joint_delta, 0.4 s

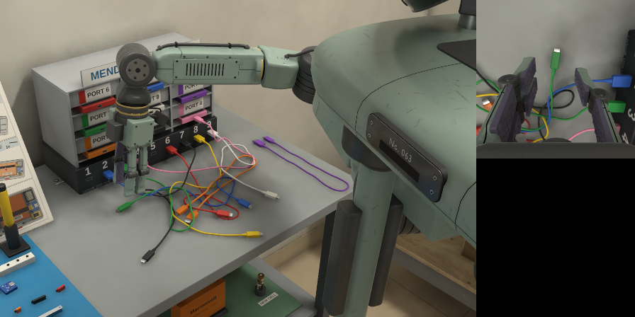R joints 11 98 -84 96 104 -87 -27, 625 358 69, -7 15 -99, 92 39 0, 46. Torso joints 617. Base. Camera -392 490 737, 80 -29 -52, -33 -94 2

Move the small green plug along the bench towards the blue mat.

R491505489500491496521474 B500500500
